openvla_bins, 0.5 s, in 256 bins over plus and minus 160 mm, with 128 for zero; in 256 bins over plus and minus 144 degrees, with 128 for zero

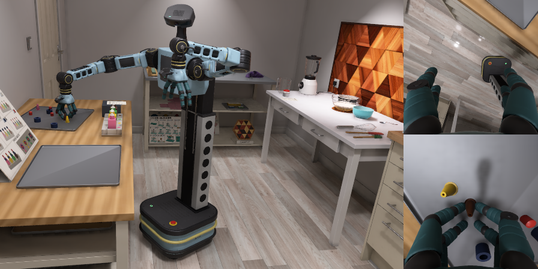R -772 -103 1991, -7 94 34, -97 -15 20, 14, tips 18 -15 130, 19 14 130, -19 13 129, -19 -13 129. L -107 -148 1472, -7 94 34, -65 -30 70, 112, tips 19 66 131, 19 -66 131, -19 -66 131, -19 66 131. Base. Camera 1482, 7 -94 -33

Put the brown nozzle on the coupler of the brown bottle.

132 106 121 128 127 128 0 127 129 128 128 127 127 128 127 128 128 129 127 128 128 128 128 128 128 255 128 128 128 128 128 128 128 128 128 128 128 128 128 128 128
